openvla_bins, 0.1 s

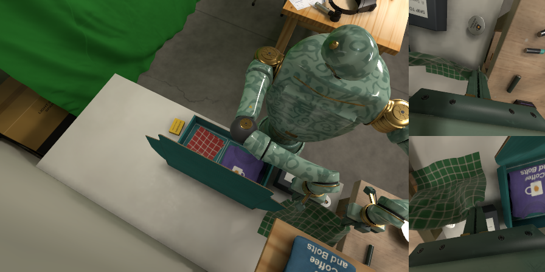R 350 232 890, -7 46 88, -88 -45 17, 2. L 522 316 855, -7 47 88, 88 44 -16, 2. Base. Camera 1864, 2 -39 -92

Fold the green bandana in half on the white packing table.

127 123 120 125 128 129 5 128 123 119 126 127 129 5 128 128 128
